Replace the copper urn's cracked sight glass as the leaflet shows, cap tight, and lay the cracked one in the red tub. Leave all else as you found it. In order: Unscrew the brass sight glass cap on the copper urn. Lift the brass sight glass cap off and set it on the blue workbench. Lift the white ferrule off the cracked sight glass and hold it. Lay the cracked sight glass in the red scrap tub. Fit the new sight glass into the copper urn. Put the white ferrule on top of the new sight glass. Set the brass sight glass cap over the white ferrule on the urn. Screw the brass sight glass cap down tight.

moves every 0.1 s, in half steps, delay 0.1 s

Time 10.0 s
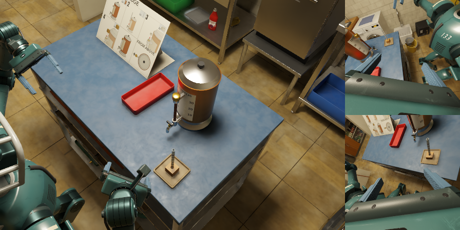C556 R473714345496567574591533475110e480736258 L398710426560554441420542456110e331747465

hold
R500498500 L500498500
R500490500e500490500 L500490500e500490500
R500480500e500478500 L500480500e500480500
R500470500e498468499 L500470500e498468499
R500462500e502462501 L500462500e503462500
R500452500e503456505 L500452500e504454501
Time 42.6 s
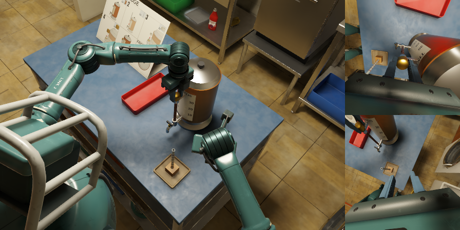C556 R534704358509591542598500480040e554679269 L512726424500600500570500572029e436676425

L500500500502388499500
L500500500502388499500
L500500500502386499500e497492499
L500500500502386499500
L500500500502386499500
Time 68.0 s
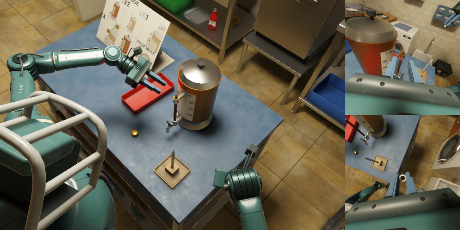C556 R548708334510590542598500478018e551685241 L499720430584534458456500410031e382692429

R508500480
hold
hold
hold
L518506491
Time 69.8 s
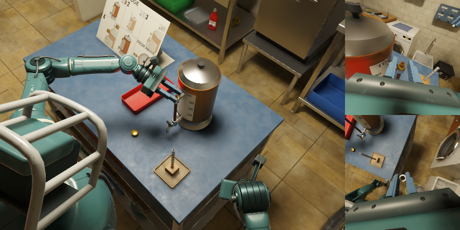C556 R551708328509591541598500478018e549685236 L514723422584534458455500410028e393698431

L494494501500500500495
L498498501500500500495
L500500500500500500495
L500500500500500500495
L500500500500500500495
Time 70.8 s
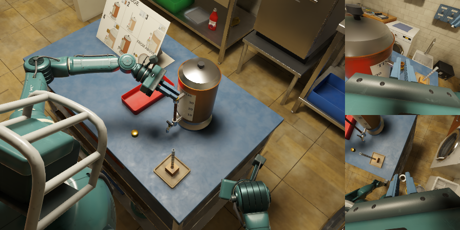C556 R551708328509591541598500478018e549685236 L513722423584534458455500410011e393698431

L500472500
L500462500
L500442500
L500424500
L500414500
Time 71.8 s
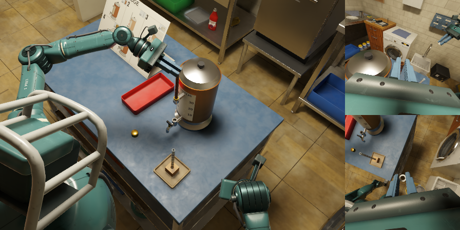C556 R551708328509591541598500478018e549685236 L513689423584534458455500411011e394686432

L500436500
L500458500
L500478500
hold
hold
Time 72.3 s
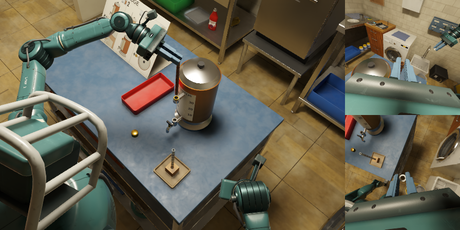C556 R551708328509591541598500478018e549686236 L513677423584534458455500411011e396681432

hold
L491502509507502501500
L478502518518504500500
L465502532530506500500
L455506539539510502500
L453516540542514503500
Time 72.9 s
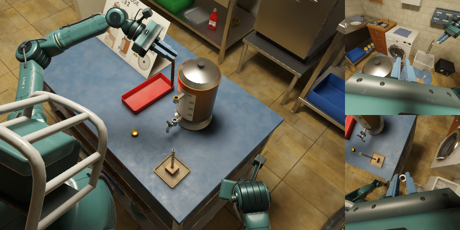C556 R551708328509591541598500478018e549686236 L508677427583541461452514413011e394680432

L454526538543518505500
L460540532541524505500
L467550527538528507500
L472560524534528509500
L472564519535530511500
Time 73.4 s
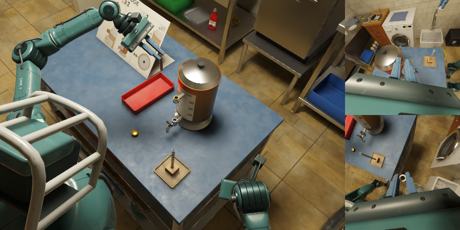C556 R551708328509591541598500478018e549686236 L497687436573558464436540435011e391681431

L472566519535532511500e505502502
L472566519534532509500e503500501
L473566521532530510500
L474566523535530511500
L475564522533532512500
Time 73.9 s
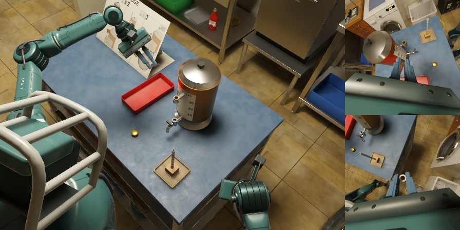C556 R551708328509591541598500478018e549686236 L490704442557574466418549469011e391682431

L473564521532532510500
L472566524534532509500
L470564525534530509500
L472564524535530511500
L475564525535530511500
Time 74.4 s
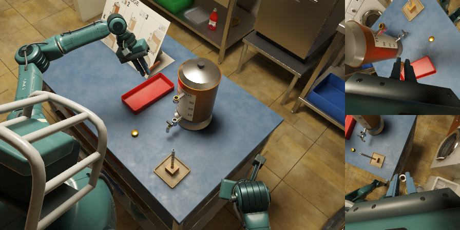C556 R551708328509591541598500478018e549686236 L483721448542588477411545509011e391685431

L475564525535532511500
L473562526532532510500e492506497
L474562527532530510500e487502496
L474562527534530509500
L475560526534530509500
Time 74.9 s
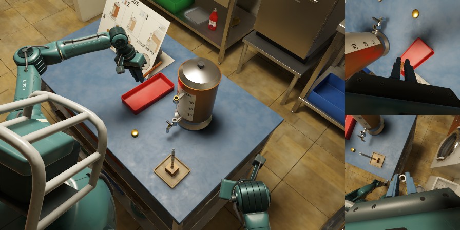C556 R551708328509591541598500478018e549686236 L476738454530595495416529545011e389687431

L474560527535532511500
L475562526535532511500
L477566525532530510500
L482576518524522508500
L489582513515512503500
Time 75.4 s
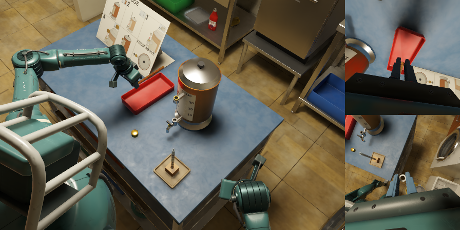C556 R551708328509591541598500478018e549686236 L470754461523596516431504572011e386690430

L494572505507506501500
L496550502
L500524500
hold
hold
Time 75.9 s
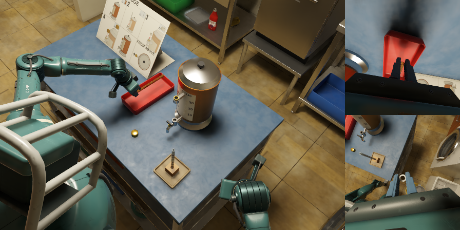C556 R551708328509591541598500478018e549686236 L469768462523595520434500575011e387694430

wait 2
L502518499500504500500
L504536495500506500500
L504546495501506502500e514510502
L502546499e514510502
L500542500e513506502
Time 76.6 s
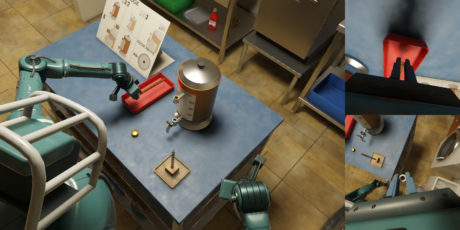C556 R551708328509591541598500478018e549685236 L470774461523595519436500577011e389696430

Re500498496 L497538499e510510502
L501526502
L500518500
hold
L500502500500500500515
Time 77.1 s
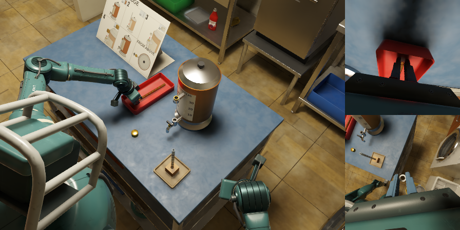C556 R551708328509591541598500478018e548685235 L470782461523595519437500577011e391698431

hold
hold
hold
hold
hold
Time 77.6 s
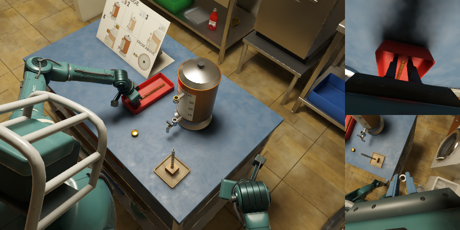C556 R551708328509591541598500478018e548685235 L470783461523595519437500577026e391698431

hold
hold
L500478500
L500454500
L503424496502504499500
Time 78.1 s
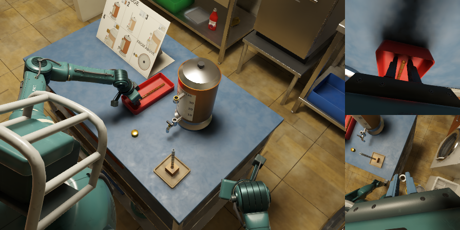C556 R551708328509591541598500478018e548685235 L470781461523595519437500577026e391698431

L505412488503512501500
L513424473505532506500
L521448458509552509500
L526466450512562510500
L526474450513562511500
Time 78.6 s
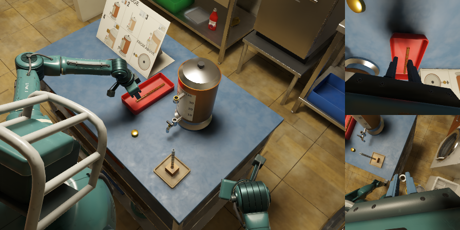C556 R551708328509591541598500478018e548685235 L472763456525595519455494589026e387693430

L526478450513562511500e513488504
L528478449512562510500e513486504
L525476449512562510500e518488504
L525476449513562511503
L525476449513562511500
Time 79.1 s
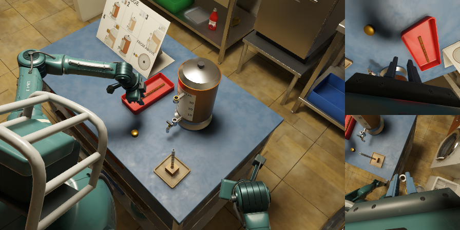C556 R551708328509591541598500478018e548685235 L479756443526595516510481598026e390690431

L526476450514564509500
L526476450512564510500
L525476449512562510500
L525476449513562511500
L526478450514562509500e530482502
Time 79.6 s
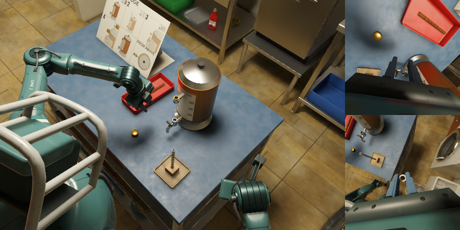C556 R551708328509591541598500478018e548685235 L485750430526596512562474574029e396688432

L526478450514562509500
L525476449513562507500
L525476449513562507500
L524476451513562507500
L526476450514562506500
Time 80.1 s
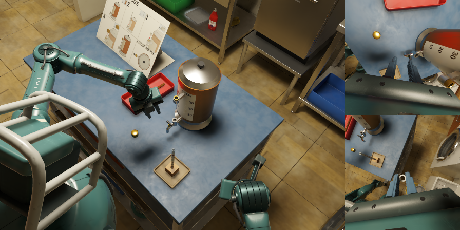C556 R551708328509591541598500478018e548685235 L491744417525596510593473525029e405684433

L526476450513562504503
L527476448513564504500e538480496
L525476449513564504500e537476494
L525476449513562504500
L525478449512562505500
